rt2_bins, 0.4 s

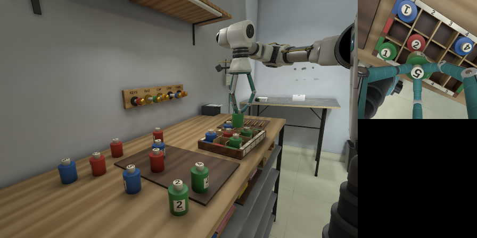R 395 -89 160, 1 0 -100, 0 -100 0, 17, tips 0 -15 199, 13 8 199, -12 7 199. Base. Camera 104 604 303, 65 -72 -23, -75 -66 -5

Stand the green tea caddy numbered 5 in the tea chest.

0 116 56 128 127 127 128 253 128 128 128 128 128 128 128 128 128 128 128 128
